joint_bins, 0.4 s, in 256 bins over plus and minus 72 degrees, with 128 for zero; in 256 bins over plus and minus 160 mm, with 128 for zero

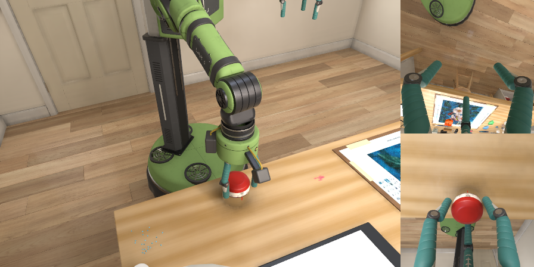R joints -65 128 2 41 157 -67 152, 452 -625 51, -1 0 -100, -19 -98 0, 68. L joints 101 10 -75 84 -81 108 -103, 453 -12 234, 0 0 -100, 0 100 0, 102. Torso joints 602. Camera 593 -1040 538, -37 69 -62, 90 43 -6

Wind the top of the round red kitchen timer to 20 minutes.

129 126 133 127 122 126 130 224 128 128 128 128 128 128 128 255 129
